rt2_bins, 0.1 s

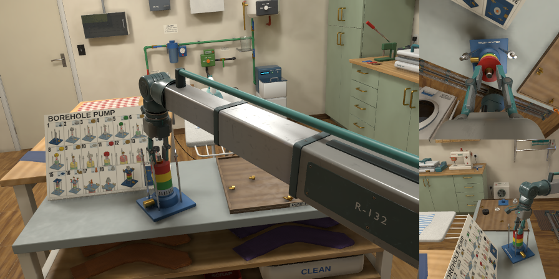R 809 454 168, 19 9 -98, 45 -89 0, 29. Camera -205 356 581, 94 -5 -35, -9 -99 -8

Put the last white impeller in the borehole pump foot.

0 128 128 133 128 128 128 104
